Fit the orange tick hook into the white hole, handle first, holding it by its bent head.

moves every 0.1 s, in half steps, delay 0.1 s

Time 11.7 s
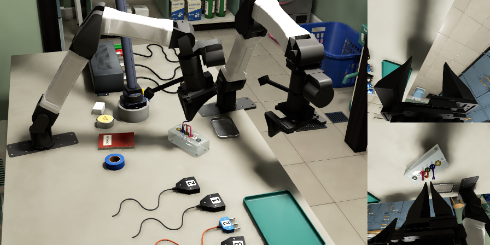C532 R516701577527596511459501591008 L576698554498600500592501539075

R501508499
hold
R500510497
hold
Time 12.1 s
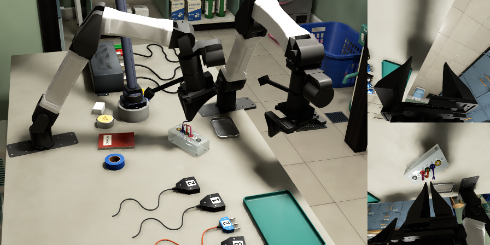C532 R516701577527596511459501591008 L576698554498600500592501539075

hold
hold
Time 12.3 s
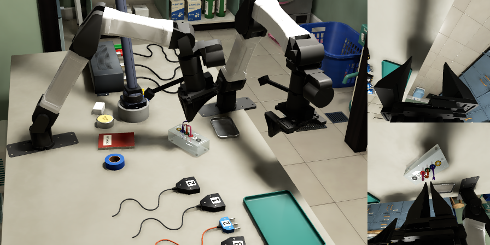C532 R516701577527596511459501591008 L576698554498600500592501539075

R500506503500500500500
R500506506500498500500
R498510504
R499512501
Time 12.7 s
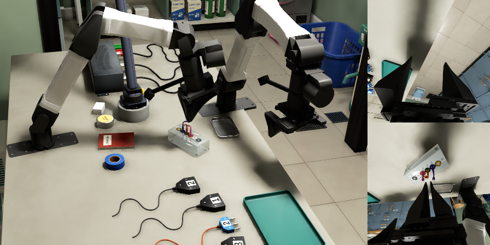C532 R516702578527595512459501591008 L576698554498600500592501539075

R499516496499500501500
R500516492499502501500
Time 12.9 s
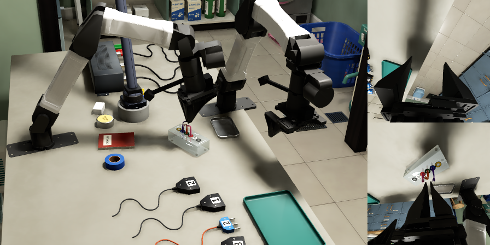C532 R516703578527596512459501591008 L576698554498600500592501539075

R493516493498502504500
R483518494500502508500
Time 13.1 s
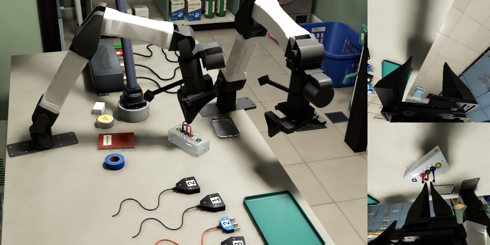C532 R515703577527596511459501591008 L576698554498600500592501539075

R481516491500502508500
R479512489498502510500
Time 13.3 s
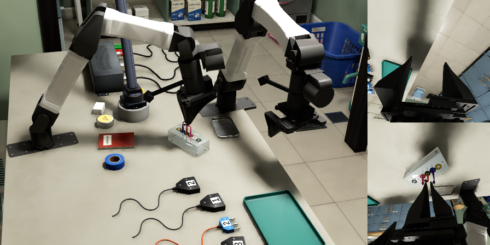C532 R515704577525596511459500591008 L576698554498600500592501539075

R479510489498502510500
R481508491500502508500
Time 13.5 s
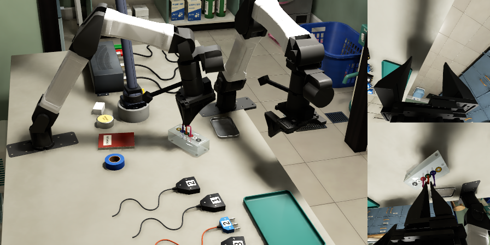C532 R513705577524597511460499592008 L576698554498600500592501539075

R485506489
R489504491
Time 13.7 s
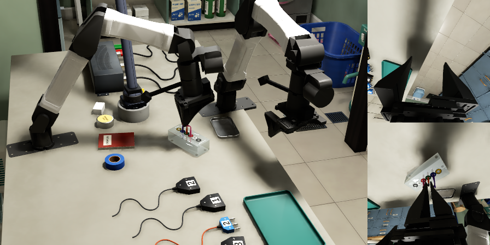C532 R513705576522597511460499592008 L576698554498600500592501539075

R492502494498502504500
hold
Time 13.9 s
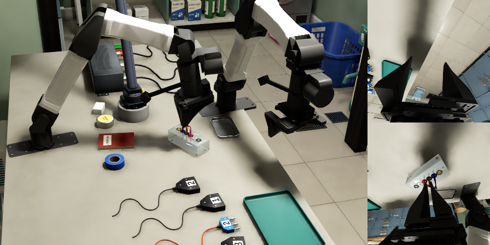C532 R512705576522597511460498592008 L576698554498600500592501540075

hold
hold
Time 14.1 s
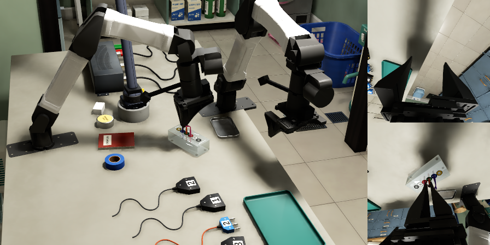C532 R512705576521597511461498592008 L576698554498600500592501539075

hold
R496500498499500501497
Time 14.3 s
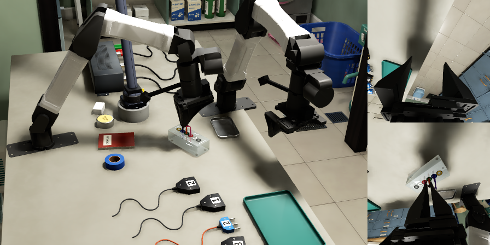C532 R512705576521597511461498592008 L576698554498600500592501539075

hold
hold
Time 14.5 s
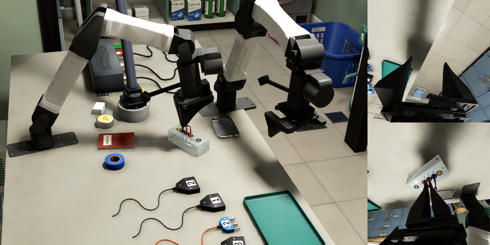C532 R512705576521597511460498592005 L576698554498600500592501539075

hold
R496500498
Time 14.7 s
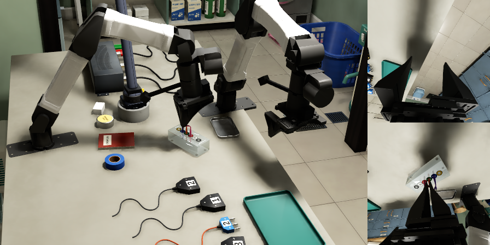C532 R512705576521597511460498592005 L576698554498600500592501539075

R496500498499500501509
hold
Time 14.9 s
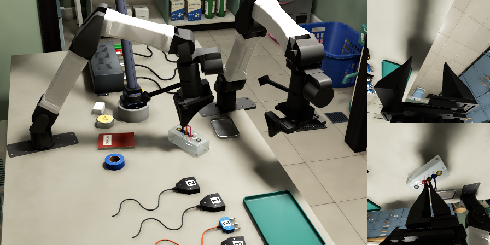C532 R512705576521597511460498592005 L576698554498600500592501539075

hold
hold
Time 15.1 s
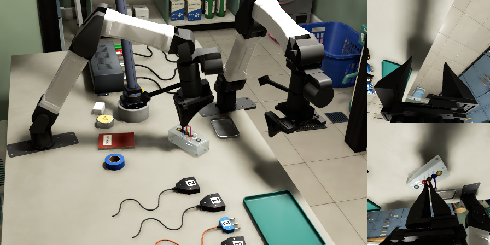C532 R512705576521597511460498592006 L576698554498600500592501539075

hold
R497490497
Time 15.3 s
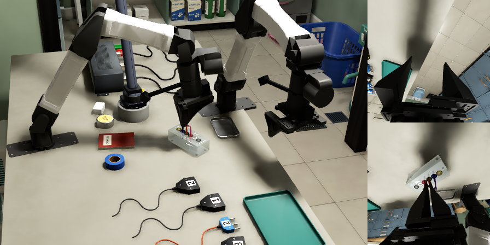C532 R512705576521597511460498592006 L576698554498600500592501539075

R497480497
R500468500500500500500
